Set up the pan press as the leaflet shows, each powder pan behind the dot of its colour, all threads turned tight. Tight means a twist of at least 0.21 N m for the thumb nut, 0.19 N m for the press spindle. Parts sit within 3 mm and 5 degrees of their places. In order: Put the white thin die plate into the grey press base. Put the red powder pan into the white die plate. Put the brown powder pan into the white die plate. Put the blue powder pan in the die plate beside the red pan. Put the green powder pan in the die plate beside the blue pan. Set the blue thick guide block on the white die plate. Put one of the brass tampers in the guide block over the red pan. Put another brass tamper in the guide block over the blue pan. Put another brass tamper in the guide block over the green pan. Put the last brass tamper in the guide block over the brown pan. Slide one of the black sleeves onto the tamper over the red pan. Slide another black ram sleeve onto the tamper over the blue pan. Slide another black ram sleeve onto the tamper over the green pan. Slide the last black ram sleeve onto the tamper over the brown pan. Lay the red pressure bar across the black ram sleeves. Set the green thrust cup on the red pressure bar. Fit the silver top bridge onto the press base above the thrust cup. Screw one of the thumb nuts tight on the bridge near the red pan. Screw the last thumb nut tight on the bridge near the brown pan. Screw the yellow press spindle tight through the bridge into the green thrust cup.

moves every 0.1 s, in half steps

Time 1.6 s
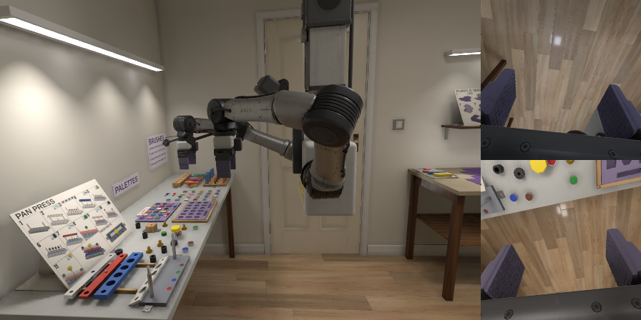C511 R440560535500600500513500599094e495527594 L487548446500600500512500599094e546507390

hold
R500496500 L500496500
R500488500e500488500 L500488500e500488500
R500478500e500476500 L500478500e500476500
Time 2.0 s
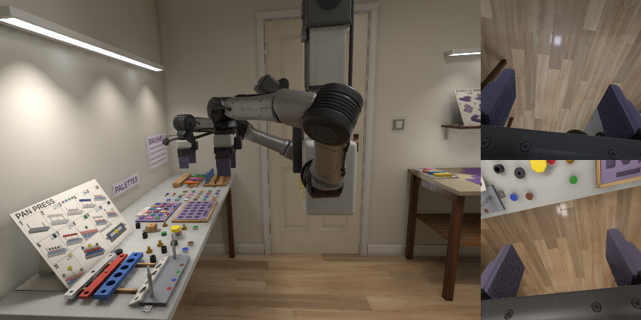C511 R440558535500600500513500599094e495526594 L487546446500600500512500599094e546506390

R500466500e499464502 L498466499e500464500
R500458500e500458500 L500456500e500458500
R500446500e501452498 L500448500e501452502
R500446500e501452496 L500446500e501452502
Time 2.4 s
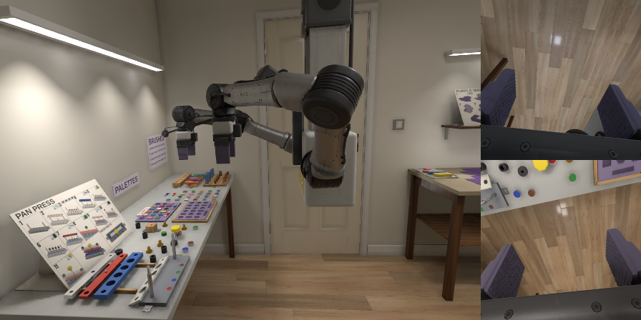C511 R440548535500600500513500599094e495517594 L487536446500600500512500599094e546497390

R500452500e501454498 L500452500e499456502
R500458500e500458500 L500456500e500458500
R500460500e500460500 L500462500e500460500
R500462500e500462500 L500464500e500460500
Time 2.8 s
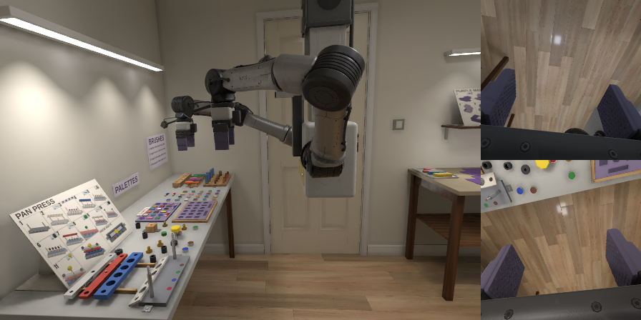C511 R440539535500600500513500599094e495508594 L487527446500600500512500599094e546488390

R500460500e500460500 L500462500e500460500
R500460500e500460500 L500460500e500460500
R500462500e500460500 L500460500e501460498
R500462500e500460500 L500460500e501460498
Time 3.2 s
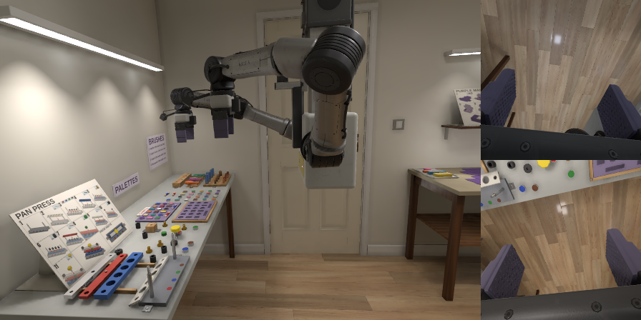C511 R440532535500600500513500599094e495499594 L487520446500600500512500599094e546480390

R500458500e500458500 L500458500e500458500
R500458500e500458500 L500458500e500458500
R500458500e500460500 L500458500e500460500
R500460500e500460500 L500460500e500460500
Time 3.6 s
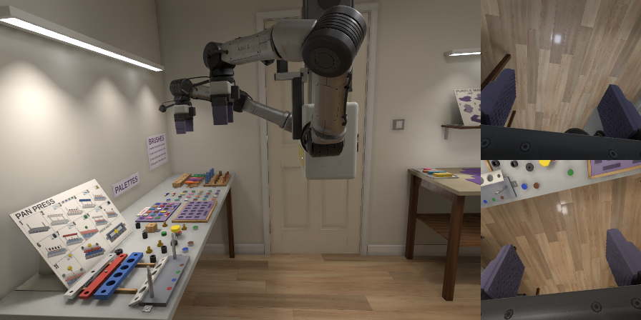C511 R440522535500600500513500599094e495491594 L487510446500600500512500599094e546471390

R500460500e500460500 L500460500e500460500
R500462500e500460500 L500462500e500460500
R500462500e500460500 L500462500e501460498
R500466500e498462501 L500468500e499462498
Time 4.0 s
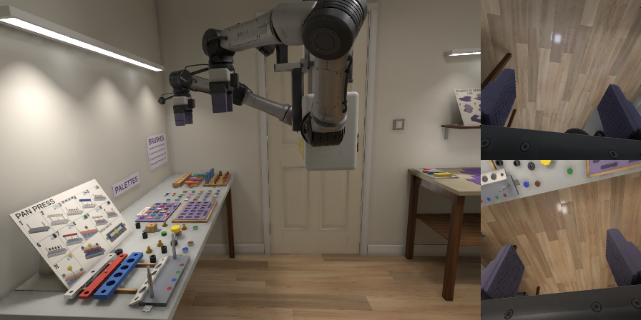C511 R440514535500600500513500599094e495482594 L487502446500600500512500599094e546462390

R500476500e497470503 L500478500e497470495
R500490500 L500490500
hold
hold
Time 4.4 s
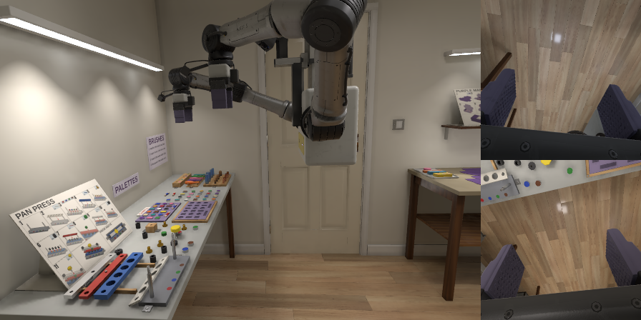C511 R440512535500600500513500599094e495478594 L487500446500600500512500599094e546459390

hold
hold
hold
B500500503
B501500510
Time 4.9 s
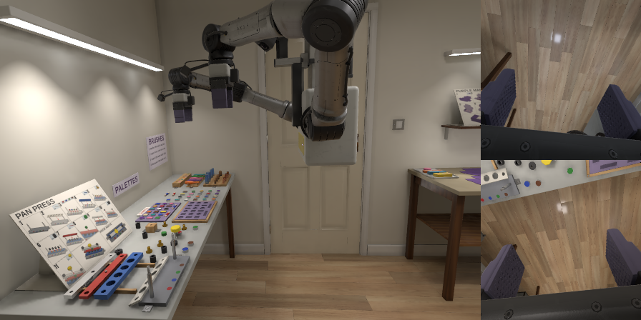C511 R440512534500600500512500599094e495478594 L487500446500600500512500599094e546459390

B503500519
B504500527
B506500535
B507500543
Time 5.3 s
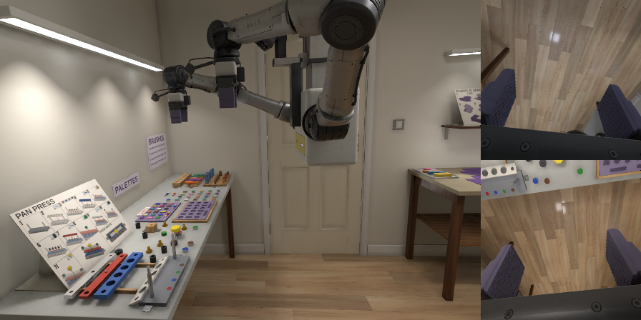C511 R437512522500600500503500600094e488478587 L492500438500600500503500600094e554459388

B508500551
B509499558
B510498564
B511498568
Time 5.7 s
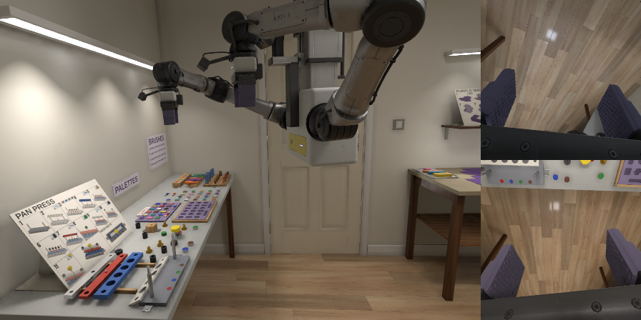C511 R435512497500600500486500599094e474478571 L504500424500600500486500599094e573459386

B512498573
B513497578
B513495581
B513494583
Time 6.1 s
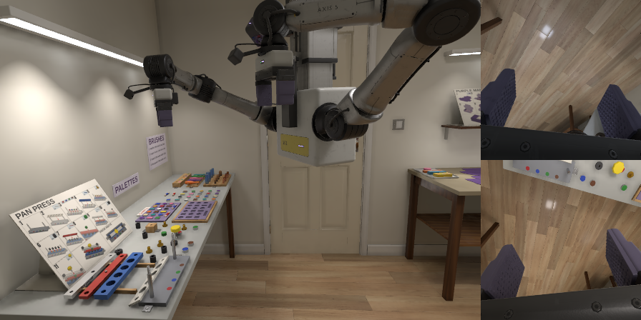C511 R438512466500600500464500593094e460478548 L522500411500600500463500593094e597459389

B513494585
B513493585
B512492585
B512492584
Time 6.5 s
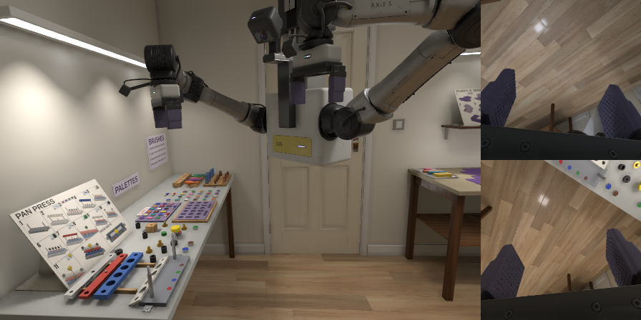C511 R448512439500600500444500583094e450478520 L542500403500600500444500583094e623459400

B511491582
B510491578
B509491575
B507491571
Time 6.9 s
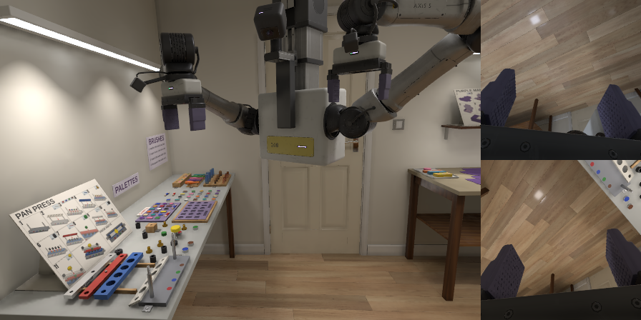C511 R467512412500600500425500566094e448478493 L566500401500600500424500565094e644459417

B506491565
B505492559
B504493552
B504495545
